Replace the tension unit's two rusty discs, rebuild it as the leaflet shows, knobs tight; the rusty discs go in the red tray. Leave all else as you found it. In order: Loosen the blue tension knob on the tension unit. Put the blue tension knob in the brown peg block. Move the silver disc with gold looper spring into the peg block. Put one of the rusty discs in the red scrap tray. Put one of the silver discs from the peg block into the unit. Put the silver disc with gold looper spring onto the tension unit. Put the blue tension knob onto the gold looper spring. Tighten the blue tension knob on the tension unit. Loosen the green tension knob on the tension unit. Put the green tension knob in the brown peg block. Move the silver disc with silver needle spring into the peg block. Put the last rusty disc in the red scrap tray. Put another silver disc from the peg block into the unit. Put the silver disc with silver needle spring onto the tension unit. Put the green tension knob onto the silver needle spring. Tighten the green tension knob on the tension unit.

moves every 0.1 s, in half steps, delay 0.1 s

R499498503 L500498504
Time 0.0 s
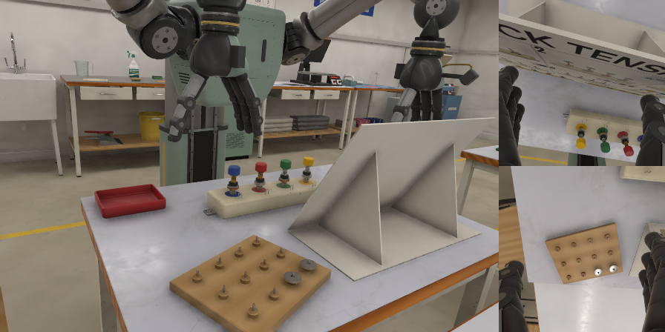C517 R484528397500600500575500566126t500425645i523574647m500574647r477574647e414434414 L581530433500600500424500435126t500576645i523426647m500426647r477426647e584441507

R499494503 L500494504
R501480504e506482498 L501480502e499484496
R501464504e507464497 L501464502e499468496
R500452504e506454500 L500452504e499458496
R498448505e504456500 L500450504e497458497
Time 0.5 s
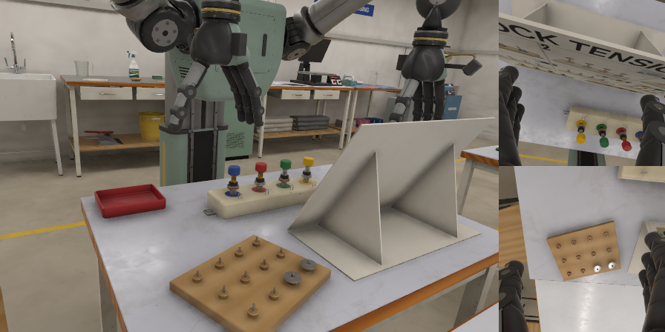C517 R484523397500600500575500566126t500425645i523574647m500574647r477574647e414430414 L581524433500600500424500435126t500576645i523426647m500426647r477426647e583437508

R499448503e504456500 L500450504e497458497
R501454502e506458500 L500454504e499460496
R501458502e506458500 L501458502e499462496
R501464504e507462497 L501464502e500466494
R500474504e508468493 L500476504e502472495
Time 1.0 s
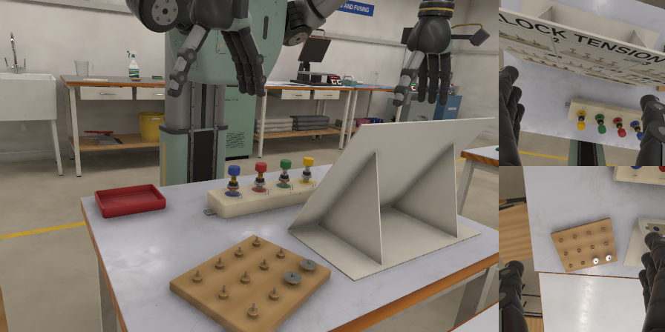C517 R484510397500600500575500566126t500425645i523574647m500574647r477574647e414418415 L581511433500600500424500435126t500576645i523426647m500426647r477426647e583425508

hold
hold
R501500502
hold
hold
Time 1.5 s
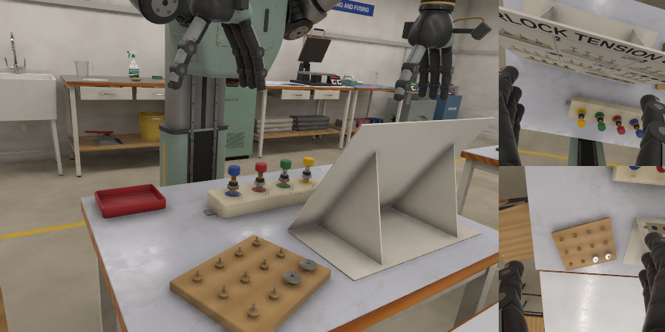C517 R484509397499600500575500566126t500425645i523574647m500574647r477574647e414414414 L581510433500600501424500435126t500576645i523426647m500426647r477426647e584421508

B498502500
B490509500
B478519500
B469528499
B464532499
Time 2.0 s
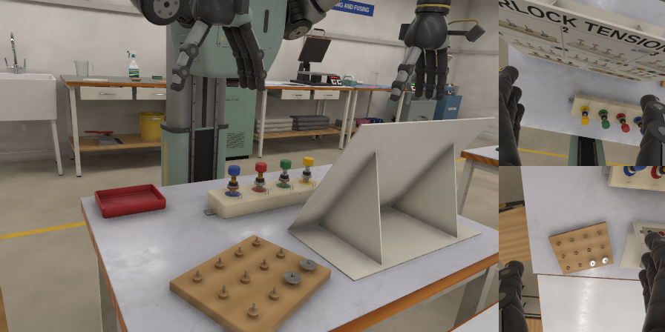C517 R484509404499600501575500566126t500425645i523574647m500574647r477574647e414414420 L581510440500600501424501435126t500576645i523426647m500426647r477426647e584421514

B466530499
B472524500
B485514500
hold
hold
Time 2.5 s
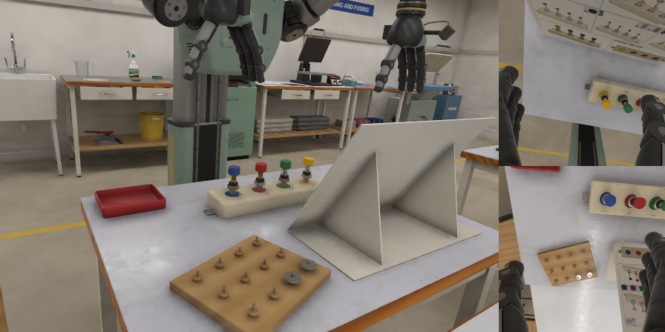C517 R484508426499600499575501566126t500425645i523574647m500574647r477574647e415414441 L582509462500600500424500436126t500576645i523426647m500426647r477426647e584421534

hold
hold
hold
hold
L501498504
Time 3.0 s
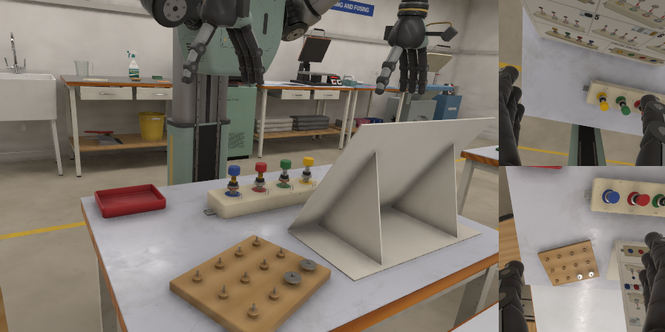C517 R484508424500600500575500566126t500425645i523574647m500574647r477574647e414414441 L581509460500600500424501436126t500576645i523426647m500426647r477426647e584421534

hold
hold
hold
Rt500499498i500513494m500497500r500513494
Rt500509503i500519490m500483505r500519490
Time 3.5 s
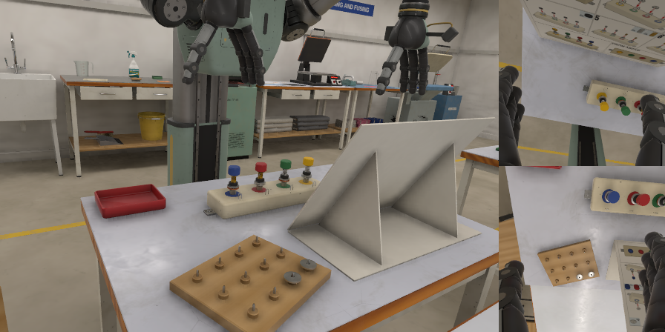C517 R484509423499600500575500566126t500425645i523574647m500574647r477574647e414414441 L581510459500600501424501436126t500576645i523426647m500426647r477426647e584421534

Rt500515505i500518489m500480505r500518489
Rt500517505i500517488m500480504r500517488
Rt500513504i500514490m500486502r500514490
Rt500509502m500489501
Rt500507500m500492499
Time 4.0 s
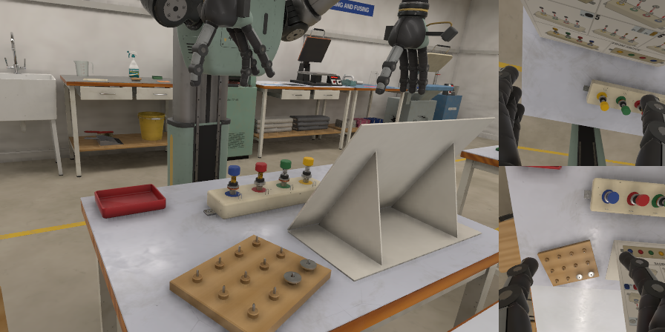C517 R484509424500600500575500566091t500441650i523601630m500549652r477601630e414414441 L581510459500600500424500436126t500576645i523426647m500426647r477426647e584421534

Rt500506500m500494499
Rt500507499m500494498
Rt500510499m500494498
Rt500511498m500494498
Rt500512498m500494498
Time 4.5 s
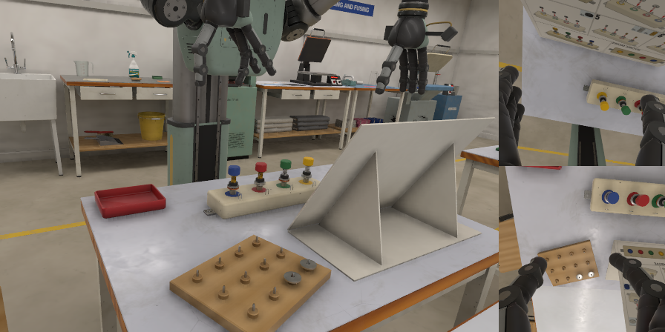C517 R484508424500600500575500566068t500452650i523604628m500538650r477604628e414414441 L581510459500600500424500436126t500576645i523426647m500426647r477426647e584421534

Rt500512497m500494498
Rt500512496m500494498
R500496506
Rm500498499
R500496506
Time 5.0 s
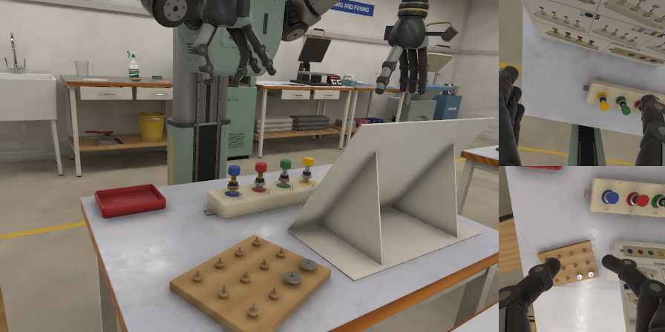C517 R484508424500600500575500566044t500468645i523604628m500530647r477604628e414414441 L581510459500600500424501436126t500576645i523426647m500426647r477426647e584421534

hold
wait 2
R499498503
R496498501500502500500
R493496498499504498500
R487496494499506498500
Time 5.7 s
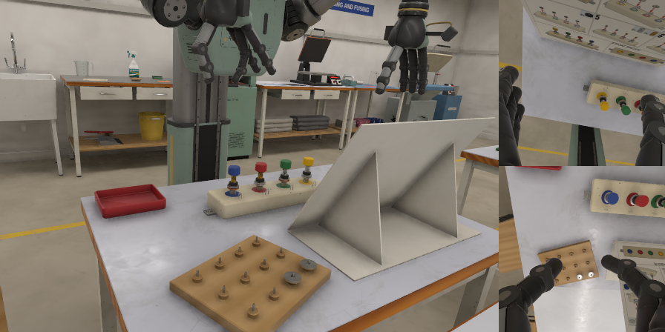C517 R484508424500600500576500565042t500469645i523604628m500529647r477604628e414414441 L581510459500600500424500436126t500576645i523426647m500426647r477426647e584421534

R482496492497508499500e487500505
R479494489497510497500e482498509
R474494489499510496500e476502509
R472496487499512496500e473506508
R467496487499514496500e469508510
